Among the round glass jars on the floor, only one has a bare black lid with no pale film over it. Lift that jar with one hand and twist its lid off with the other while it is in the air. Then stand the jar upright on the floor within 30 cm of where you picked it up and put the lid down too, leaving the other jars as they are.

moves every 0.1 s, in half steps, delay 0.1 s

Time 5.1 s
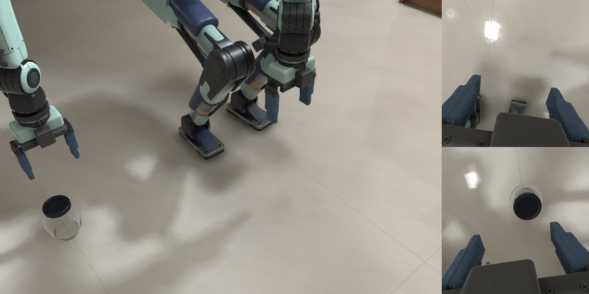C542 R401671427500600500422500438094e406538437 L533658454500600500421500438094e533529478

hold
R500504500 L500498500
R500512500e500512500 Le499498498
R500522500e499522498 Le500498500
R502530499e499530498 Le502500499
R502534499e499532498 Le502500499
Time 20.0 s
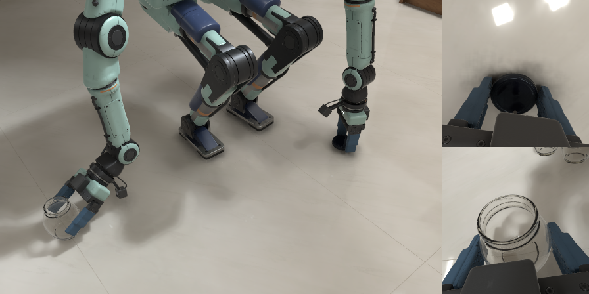C542 R393714421435547440433500574087e433611465 L583723498500600501514501401064e568593513

L501508502
hold
hold
hold
R500500500500500500510
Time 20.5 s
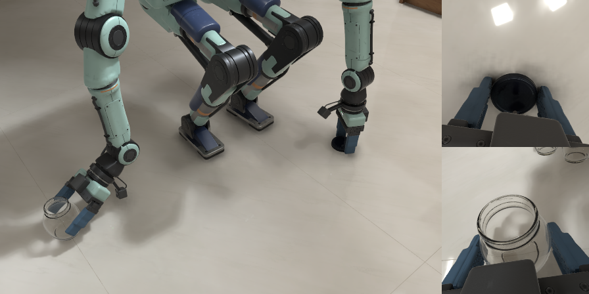C542 R393714421435547440433500574087e433612465 L583725498500600500514500401064e567595515

L500500500500500500517
hold
L500500500
hold
R503500501
R508496508 L500496500
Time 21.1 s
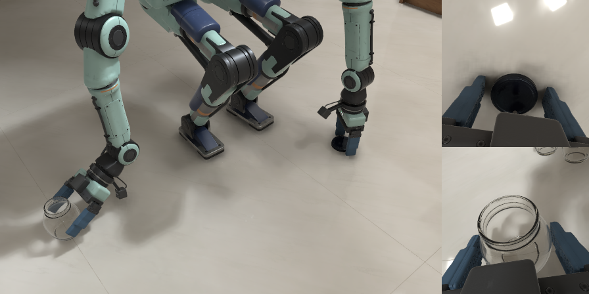C542 R393714421435547440433500574094e433612465 L583725498500600500514500401081e567595515

R518488516 L500488500
R530476529503500497500 L500470500
R543464538509500490500 L500452500500500500512
R547452543516500482500e447422423 L500430500
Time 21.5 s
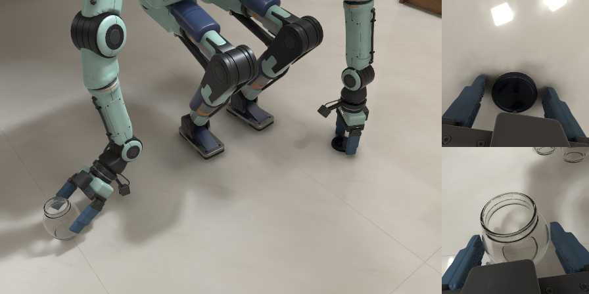C542 R396712423435548441433501574094e431609462 L583723498500600500514500401081e568592513

R547440543522500475500 L500414500
R539436535526500474500 L500414500
R530438529526500474500 L500426500
R519456518518500481500 L498452501501500502500
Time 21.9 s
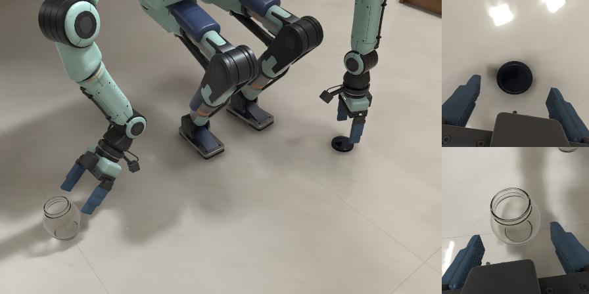C542 R404703431442562447432501574094e422595449 L583710498501600500514500401093e574577507

R508476509510500489500
hold
hold
hold
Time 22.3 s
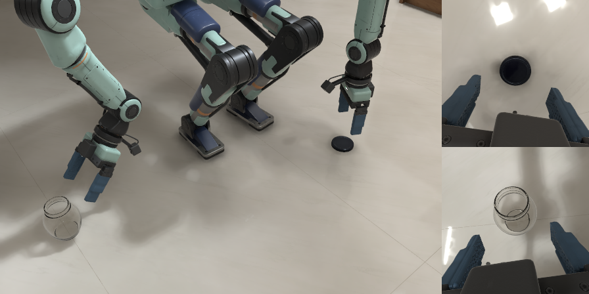C542 R406697433448571452432500574094e418585443 L583704498500600500514500401093e576571505

hold
hold
hold
hold
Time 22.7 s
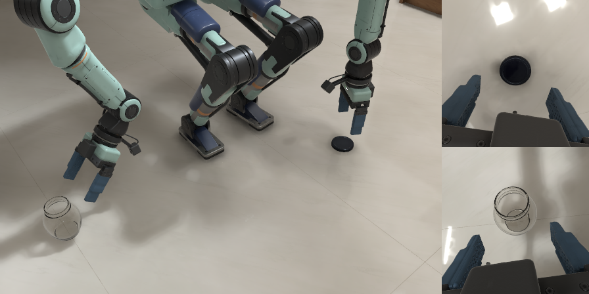C542 R406697433448571452432500574094e418585443 L583704498500600500514500401093e576571505

hold
hold
hold
hold
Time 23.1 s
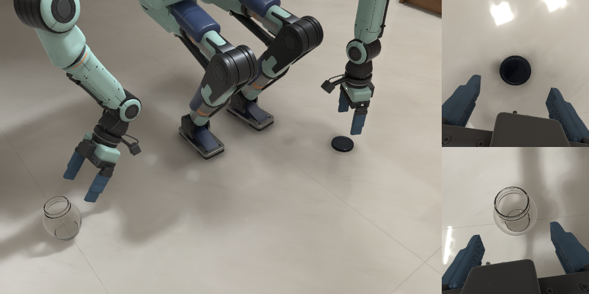C542 R406697433448571452432500574094e418585443 L583704498500600500514500401093e576571505

done
